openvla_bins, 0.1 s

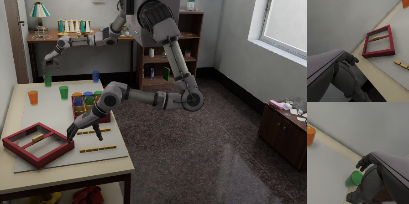R -690 -217 1944, -6 89 45, -98 3 -19, 71, tips 15 3 124, 24 89 125, 5 89 125, -11 40 66, -27 38 59. L -273 144 1165, -6 89 45, 100 4 6, 96, tips 15 12 123, 26 -105 124, 5 -106 125, -16 -106 122, -40 -102 103. Base. Camera 862, 6 -89 -45

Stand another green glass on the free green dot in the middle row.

128 128 128 128 128 128 189 128 128 128 128 128 128 128 128 128 128 128 128 128 128 128 128 128 128 128 128 128 255 128 128 128 128 128 128 128 128 128 128 128 128 128 128 128 137 119 128
